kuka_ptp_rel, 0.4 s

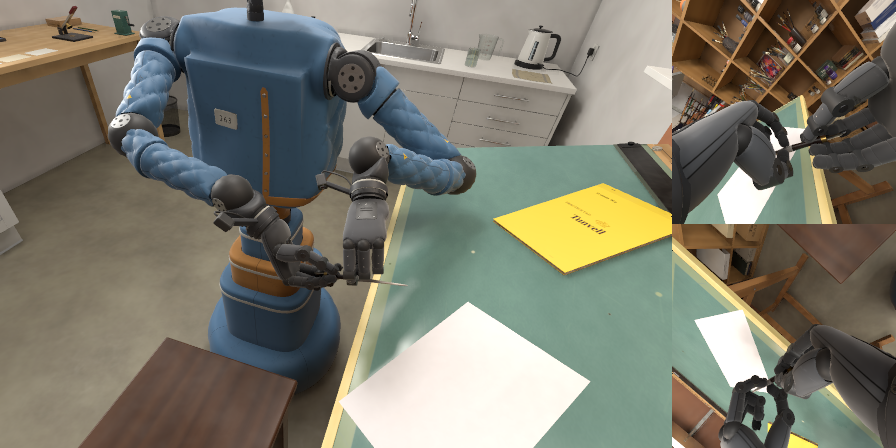R joints 72 -13 -84 64 -107 31 -20, 477 337 1017, 5 99 9, 16 9 -98, 0, tips 16 40 122, 24 51 124, 6 57 125, -13 52 122. L joints 13 58 -6 135 19 -81 43, 483 389 1023, 32 22 -92, -93 -12 -35, 0, tips 17 -35 108, 24 -53 109, 6 -44 69, -13 -40 61. Torso joints 383. Camera 903 440 1464, -77 -18 -61, -29 95 8

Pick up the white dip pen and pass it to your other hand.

R: PTP_REL {A1 -0.49, A2 3.47, A3 -0.43, A4 4.61, A5 -1.92, A6 -0.03, A7 2.25}
R: GRIP(51.1)
R: SET_thumb({thumb_x -0.4, thumb_y -20.5, thumb_z 0.9})
R: SET_index({index_x 2.4, index_y 20.6, index_z -0.4})
R: SET_middle({middle_x 0.0, middle_y 19.2, middle_z -0.2})
R: SET_ring({ring_x -1.2, ring_y 15.7, ring_z -1.6})
L: PTP_REL {A1 0.08, A2 -0.04, A3 -0.07, A4 0.02, A5 -0.03, A6 -0.08, A7 -0.01}
L: GRIP(0.5)
L: SET_middle({middle_x 0.0, middle_y -0.1, middle_z -3.3})
L: SET_ring({ring_x -0.1, ring_y -1.0, ring_z -3.3})
